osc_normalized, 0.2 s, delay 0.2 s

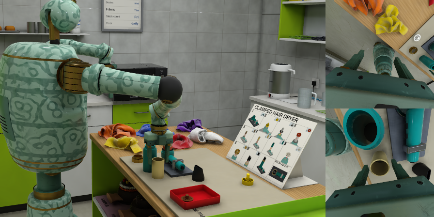R 394 -210 85, 0 -1 -100, 99 -16 0, 65. L 376 270 286, 0 0 -100, 26 -96 0, 86. Base. Camera -486 -1582 647, 54 82 -21, 84 -54 3

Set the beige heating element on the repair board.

[0.093, 0.089, 0.223, 0.000, 0.000, 0.000, -0.18, 0.000, 0.000, 0.000, 0.000, 0.000, 0.000, -0.56, 0.000, 0.000, 0.000]
